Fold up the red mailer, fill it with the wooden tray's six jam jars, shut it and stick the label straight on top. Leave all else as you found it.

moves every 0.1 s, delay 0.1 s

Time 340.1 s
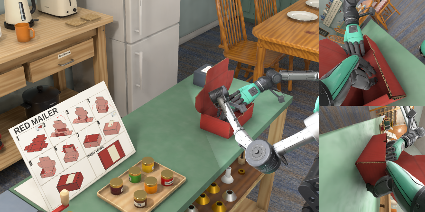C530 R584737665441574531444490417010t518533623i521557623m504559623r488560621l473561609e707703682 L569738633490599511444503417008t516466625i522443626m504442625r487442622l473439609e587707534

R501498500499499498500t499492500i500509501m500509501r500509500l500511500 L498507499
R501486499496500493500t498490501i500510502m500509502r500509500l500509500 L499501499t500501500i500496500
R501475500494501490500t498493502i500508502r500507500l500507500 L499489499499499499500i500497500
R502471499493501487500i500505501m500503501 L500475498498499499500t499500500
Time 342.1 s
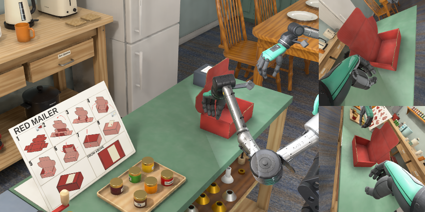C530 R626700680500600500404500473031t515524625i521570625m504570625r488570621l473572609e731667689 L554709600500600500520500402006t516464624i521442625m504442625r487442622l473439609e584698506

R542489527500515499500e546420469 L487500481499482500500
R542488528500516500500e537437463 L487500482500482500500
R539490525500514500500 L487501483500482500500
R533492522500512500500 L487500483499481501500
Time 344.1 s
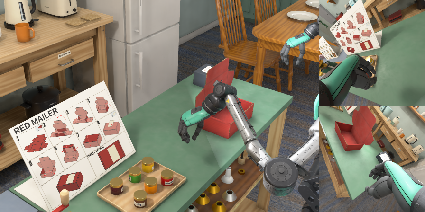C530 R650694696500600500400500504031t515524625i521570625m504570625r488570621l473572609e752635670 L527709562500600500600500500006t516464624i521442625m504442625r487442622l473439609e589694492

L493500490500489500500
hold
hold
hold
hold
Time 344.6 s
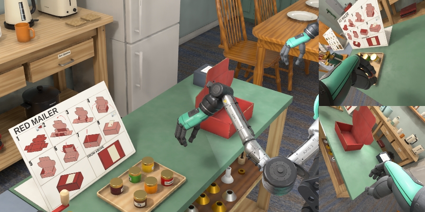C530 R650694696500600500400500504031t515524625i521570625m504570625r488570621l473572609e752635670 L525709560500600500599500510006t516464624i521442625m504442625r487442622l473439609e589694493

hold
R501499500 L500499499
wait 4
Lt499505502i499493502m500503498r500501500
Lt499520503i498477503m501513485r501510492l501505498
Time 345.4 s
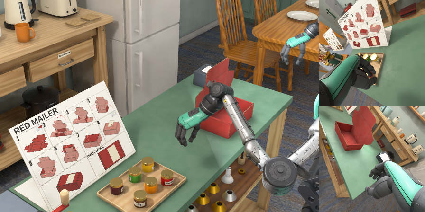C530 R650693696500600500400500504031t515524625i521570625m504570625r488570621l473572609e752635669 L525709559500600500599500510007t515464624i521442625m504442625r487442622l473439609e589694492

Lt499536501i497464501m502517466r502520473l506518486
Lt500540498i495463497m502509458r503518457l507522468
Lt501528496i496475495m501500467r501505459l504515458
Lt501515497r500498474l501504469
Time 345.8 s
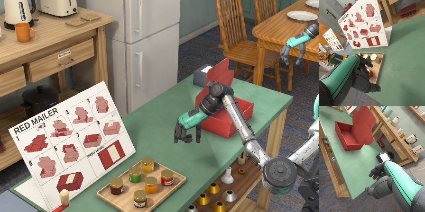C530 R650693696500600500400500504031t515524625i521570625m504570625r488570621l473572609e752635669 L525709559500600500599500510058t514503626i517401626m506458584r490463584l479461585e589694492

Lr500498492
Lr500500498
Lr500500498l500500498
L497500499t500497501i500502500l500499497
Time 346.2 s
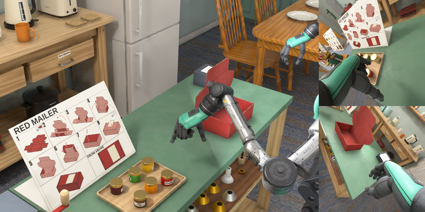C530 R650693696500600500400500504031t515524625i521570625m504570625r488570621l473572609e752635669 L525709559500600500599500510069t515512623i516399625m506456574r490460568l479462562e589694492

L477501498500503500500t500491501i500507500
L456503498500506500500t500486501i500509500r500500499
R500500500 L448506498500506500500t500488500i500507499
L451508498500505501500t499489499i499507499
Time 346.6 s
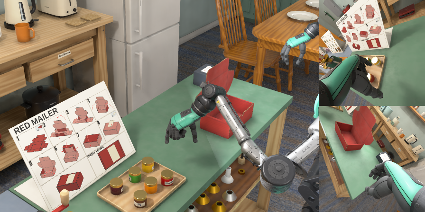C530 R650693696500600500400500504031t515524625i521570625m504570625r488570621l473572609e752635669 L513710558501600500600499505053t516500625i516408626m506456574r490460566l479461560e585693497

L458510498500504502500t500496500i500504500m500500499
L465512497500503502500t500498500i500501500m500501500
L471514498t500496500i500503500
L477515499t500489500i500509500m500500498r500499498l500500498
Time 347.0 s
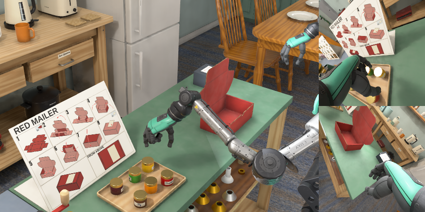C530 R650693696500600500400500504031t515524625i521570625m504570625r488570621l473572609e752635669 L497715557500600499600500499044t515494624i515413626m506457574r490460566l479461560e582693504

L486510499t500498500i500502500m500499500r500499500l500500499
Lt500502500i500498500l500500501
L500500500t500505500m500500501r500500501l500500501
hold
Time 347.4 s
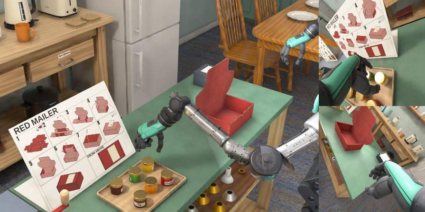C530 R650694696500600500400500504031t515524625i521570625m504570625r488570621l473572609e752635669 L492718557500600499600500499039t515490624i515416626m506456574r490459566l479461560e581693506

L500501500t500498500i500503500
L498508500t500495500i500505500
L497517501t500498500i500502500
L497521501t500495500i500504500
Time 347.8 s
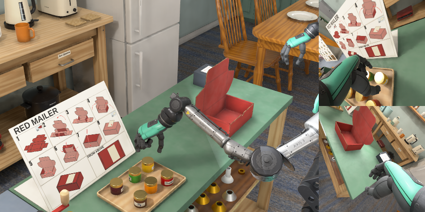C530 R650693696500600500400500504031t515524625i521570625m504570625r488570621l473572609e752635669 L491721557500600499600500499036t515488624i515418625m506456574r490459566l479461560e582694506

L498520500t500501500i500499500
L499519500t500501500e502503498
L499517500
L499510500
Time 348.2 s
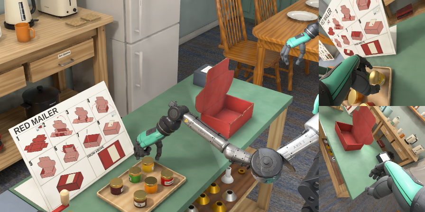C530 R650694696500600500400500504031t515524625i521570625m504570625r488570621l473572609e752635669 L490729557500600499600500499036t515488624i515418625m506456574r490459566l479461560e583696506

L500503500
hold
hold
Lt500497500i500503500
Lt500492500i500508500
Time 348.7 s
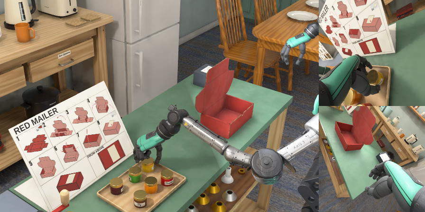C530 R650693696500600500400500504031t515524625i521570625m504570625r488570621l473572609e752635669 L490731557499600499600501499036t515488624i515418625m506456574r490459566l479461560e583696506

Lt500488500i500512500
Lt500497500i500505500
Lt500495499i500505499m500500499r500500499l500500499
Lt501490498i501511498m500500497r500500497l501500498
Lt501483496i502516496l501500497
Lt501484497m500500497r500500497
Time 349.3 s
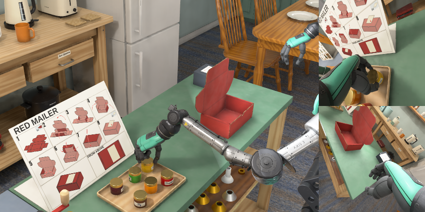C530 R650694696500600500400500504031t515524625i521570625m504570625r488570621l473572609e752635669 L490731557499600499600501499024t515480624i515427625m506456572r490459564l479461558e583696506

Lt501483497i502517496m500500497r500500497l501500497
Lm500500497r500500497
Lm500500497r500500497l500499498
Lm500500497r500500497l500500498
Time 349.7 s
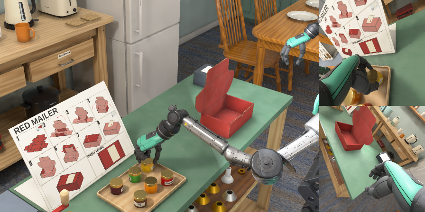C530 R650694696500600500400500504031t515524625i521570625m504570625r488570621l473572609e752635669 L490731557499600499600501499023t515480624i515427625m506456568r490460560l479461555e583696506

hold
Lm500500497r500499497l500499498
L501497500
L501487500
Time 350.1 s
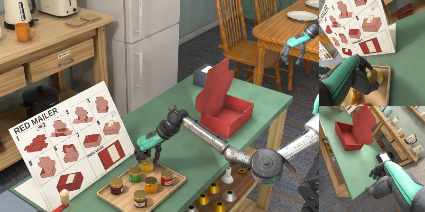C530 R650694696500600500400500504031t515524625i521570625m504570625r488570621l473572609e752635669 L490730557500600499600500499023t515480624i515427625m506456564r490459557l479460552e583696506

L501475501m500499498r499499499l500499499
L503468503
L505467505
L510470508
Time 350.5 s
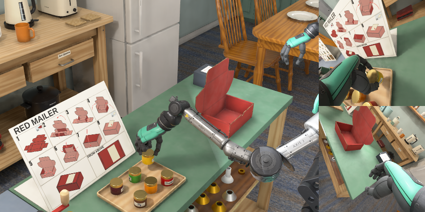C530 R650693696500600500400500504031t515524625i521570625m504570625r488570621l473572609e752635669 L491719558499600500600501499024t515480624i515427625m506455563r490458556l478459551e581693506

L515474511500501499500
L525480517500503499500
L533486523500505500500
L541493527500505500500
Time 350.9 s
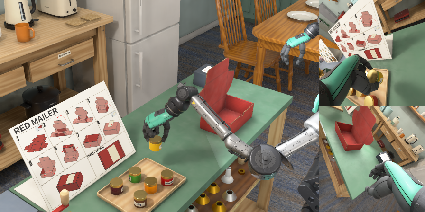C530 R650694696500600500400500504031t515524625i521570625m504570625r488570621l473572609e752635669 L501710565499600500600501495024t515480624i515427625m506455562r490458556l478459551e581693506

L545497529500506499500
L547499531500506499500e503506502
L547499532500506499500
L547498532500506499500
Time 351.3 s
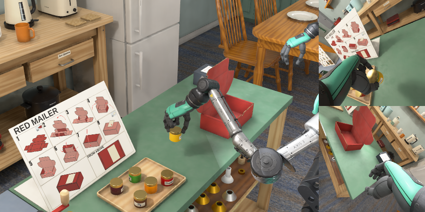C530 R650693696500600500400500504031t515524625i521570625m504570625r488570621l473572609e752635669 L520709579499600500599501487024t515480624i515427625m506455562r490458556l478459551e583696507

L547498532500506499500
L547498531500506499500
L546498532500507499500
L544498533500506499500
